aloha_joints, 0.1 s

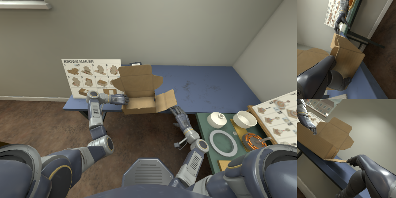R joints 66 -31 -23 101 80 -62 -106, 424 -169 818, 68 24 -69, 65 23 72, 96, tips 15 -12 123, 21 104 125, 3 104 125, -12 107 121, -28 105 102. L joints 8 28 17 66 49 -93 -125, 547 180 801, 47 -25 -84, 13 97 -21, 4, tips 16 -36 124, 21 -56 124, 3 -54 126, -12 -55 121, -27 -57 108. Torso joints 579. Base. Head 0 53. Camera 104 1 1433, 61 0 -79, 0 -100 0
[0.139, 0.489, 0.290, 1.143, 0.861, -1.627, -2.183, 0.04, 0.016, -0.036, 0.124, 0.021, -0.056, 0.124, 0.003, -0.054, 0.126, -0.012, -0.055, 0.121, -0.027, -0.057, 0.108, 1.157, -0.539, -0.394, 1.762, 1.392, -1.082, -1.858, 1.00, 0.015, -0.012, 0.123, 0.021, 0.104, 0.125, 0.003, 0.104, 0.125, -0.012, 0.107, 0.121, -0.028, 0.105, 0.102, 0.579, 0.000, 0.000, 0.000, 0.001, 0.918]

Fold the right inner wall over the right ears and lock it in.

[0.129, 0.456, 0.292, 1.132, 0.868, -1.580, -2.241, 0.00, 0.020, -0.068, 0.107, 0.020, -0.045, 0.119, 0.004, -0.044, 0.121, -0.011, -0.051, 0.120, -0.028, -0.056, 0.109, 1.119, -0.481, -0.504, 1.906, 1.144, -1.110, -1.559, 1.00, 0.015, -0.012, 0.123, 0.021, 0.106, 0.125, 0.004, 0.107, 0.126, -0.012, 0.107, 0.121, -0.028, 0.105, 0.102, 0.579, 0.000, 0.000, 0.000, 0.002, 0.918]
